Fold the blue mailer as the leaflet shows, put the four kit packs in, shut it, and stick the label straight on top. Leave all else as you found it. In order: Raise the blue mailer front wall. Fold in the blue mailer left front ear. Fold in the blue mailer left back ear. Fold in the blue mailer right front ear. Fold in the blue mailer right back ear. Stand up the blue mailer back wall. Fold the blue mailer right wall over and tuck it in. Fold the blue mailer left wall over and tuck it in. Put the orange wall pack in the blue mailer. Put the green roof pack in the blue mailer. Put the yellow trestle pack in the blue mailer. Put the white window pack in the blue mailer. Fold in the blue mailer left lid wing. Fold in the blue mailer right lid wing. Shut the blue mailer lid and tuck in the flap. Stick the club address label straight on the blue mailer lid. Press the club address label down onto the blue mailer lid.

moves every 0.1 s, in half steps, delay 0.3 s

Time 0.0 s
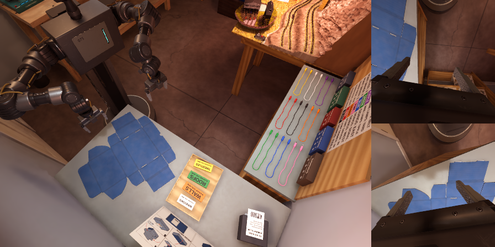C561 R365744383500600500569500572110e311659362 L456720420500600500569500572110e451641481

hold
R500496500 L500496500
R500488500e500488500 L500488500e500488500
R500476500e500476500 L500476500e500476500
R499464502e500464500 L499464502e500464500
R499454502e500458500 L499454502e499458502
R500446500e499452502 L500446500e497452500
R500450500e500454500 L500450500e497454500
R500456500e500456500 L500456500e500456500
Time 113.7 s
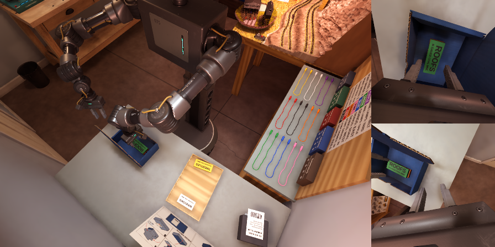C561 R375729387510595471401511504036e351653463 L425748357499600500440499420056e476655341

L604500426501492498500e601490441
L601500429500492500500e603488448
L607502437500490500500e607490455
L614506448500490500500
L618508464500490500500
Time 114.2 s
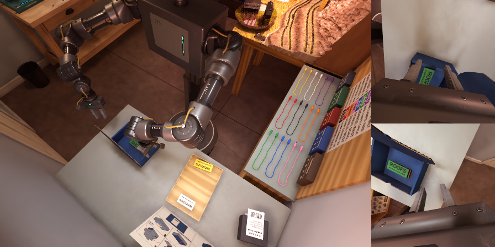C561 R376729386509595471401511504036e351653463 L450743338500600500446500416056e500650323

L622512478501490498500
L623512489501490498500
L626514495500490500500
L625514499500492500500
L625514499500492500500e618492510
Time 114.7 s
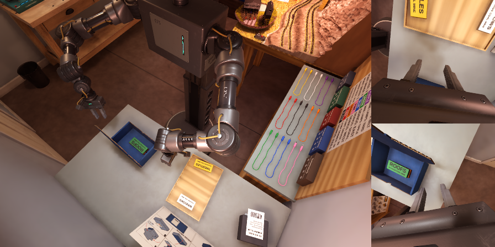C561 R376729386509595471401511504036e351653463 L480745328500600500454500411056e529649314

L625514499500490500500
L615512499500490500500
L574508500
L528504501
hold
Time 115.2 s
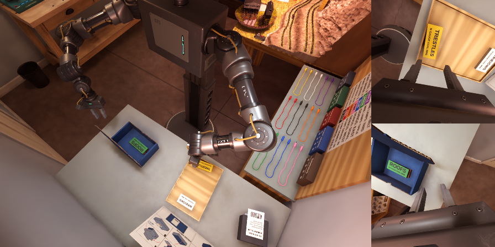C561 R376729386509595471401511504036e351653463 L512749327500600500462500408056e561649316

hold
hold
hold
L503522497
L502546494
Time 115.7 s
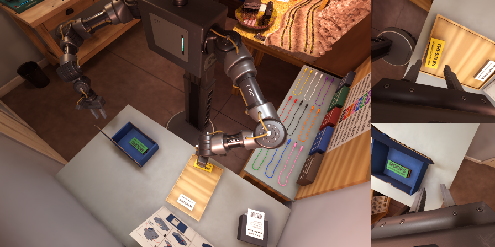C561 R375729387510595471401511504036e351653463 L518750327500600500463500407056e570648318

L502558494
L500556494
L500550497
L500540500
L502530501500500500500
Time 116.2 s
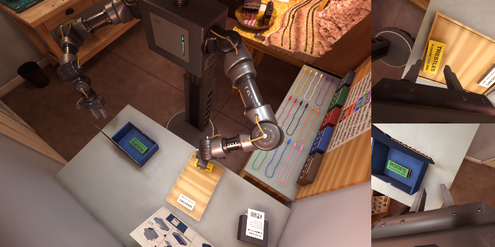C561 R376729387509595471401511504036e351653463 L519759326500600500463500407056e569652319

L500522500500500500483
L500512500
hold
hold
L500496500
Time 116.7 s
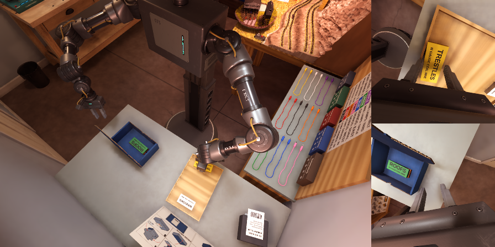C561 R376729387509595471401511504036e351653463 L519768326500600500463500407048e566658319

L500478500500500500493
L496456502500500500504e504472493
L478428513500504500500e490460487
L452414528500510500500
L420422534500514500500
L401446536501516498500
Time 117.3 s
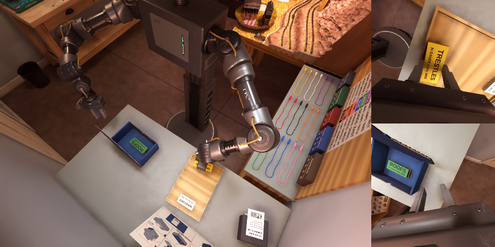C561 R376729386509595471401511504036e351653463 L519764326500600500463500407045e567656319

L388464535501516498500
L382472536501514498500
L382476536498514499500e368492497
L385480536500514500500e373490507
L383486534500514500500e378496516
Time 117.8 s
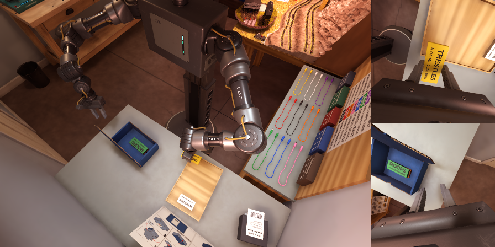C561 R376729387509595471401511504036e351653463 L499747334500600500453500412045e549650314

L382494536500514500500e373486525
L382500536499514502500e373482534
L382504533499514502500
L382506533
L382506536
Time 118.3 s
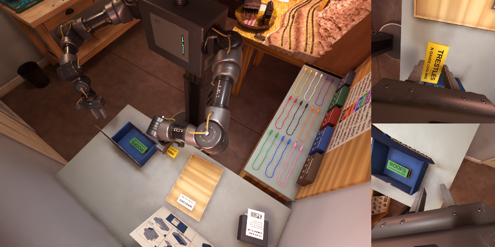C561 R376729387509595471401511504036e351653463 L468743343501600500442501419045e516648317

L382506536
L390506532
L429504521
L475500508
hold
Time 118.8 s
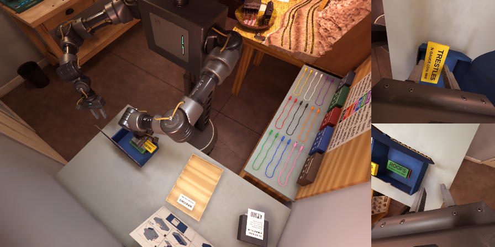C561 R376729387509595471401511504036e351653463 L438744352501600500437501422045e487649330

L505500497
L500504500
L480520514
L461540527500502500500
L465560525
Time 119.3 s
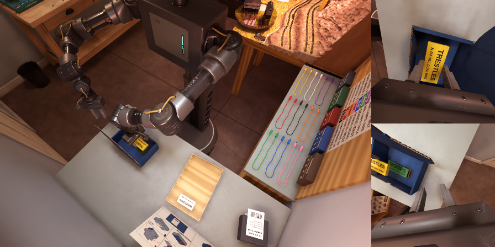C561 R376729386509595471401511504036e351653463 L429745354500600500437500422045e480650336

L483568514e479540537
L496558505e489532525
L501538498
L501522498
L500514500500500500511
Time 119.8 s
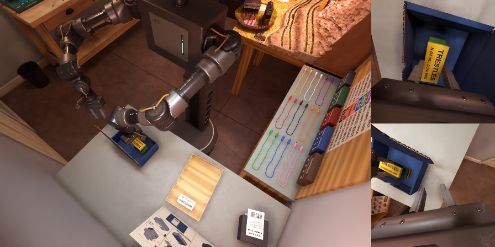C561 R375729387510595471401511504036e351653463 L422756359501600500436500423045e473657345

L499506502
hold
hold
L501496498
L501476498
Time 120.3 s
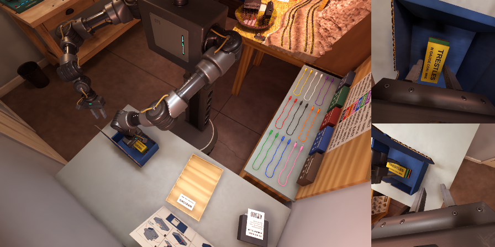C561 R376729387509595471401511504036e351653463 L422762359500600500436500423056e473661347

L503450497
L516420490500498500500
L534408479500496500500
L563430454500494500500
L587466435501494498500e582468426
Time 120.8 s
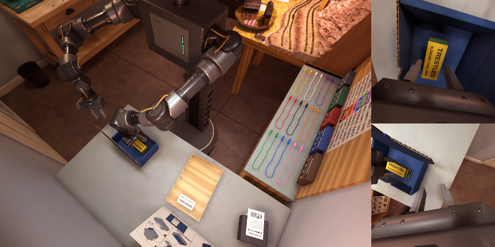C561 R376729387509595471401511504036e351653463 L422758358500600500436500423056e473658345

L602490424501494498500e594480428
L603496423501494498500
L603500423
L598502423500496500500
L593504416500494500500
